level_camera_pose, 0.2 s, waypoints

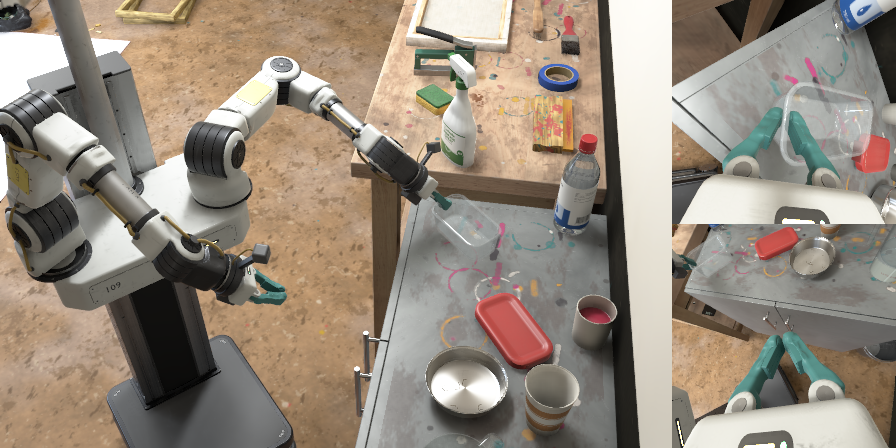R -145 962 853, 72 68 16, 22 0 -98, 0. L 188 1139 1269, 67 75 2, 38 -32 -86, 3. Camera 2070, -3 69 73, 100 5 0
R464741463572568516522500402000 L547785567567575502538468414003

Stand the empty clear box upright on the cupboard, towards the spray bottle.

R464741463572568516522499403000 L547789567567575501538467414000
